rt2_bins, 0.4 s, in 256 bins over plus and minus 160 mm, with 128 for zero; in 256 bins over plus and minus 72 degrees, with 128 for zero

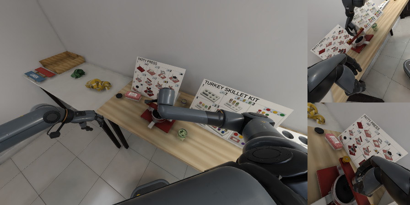R 532 -174 132, 2 1 -100, 96 -29 1, 22, tips 15 27 123, 25 66 124, 6 65 124, -14 43 56. L 485 215 133, 1 -2 -100, -34 94 -2, 34, tips 17 -22 124, 26 -72 125, 6 -72 124, -13 -40 66. Base. Camera 127 -22 644, 65 -18 -74, -27 -96 0

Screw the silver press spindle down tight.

0 128 128 127 128 128 128 237 128 125 129 128 129 128 128 129 128 128 128 128 128 128 128 128 128 128 166 128 128 128 128 128 128 128 128 128 128 128 128 128 128 128
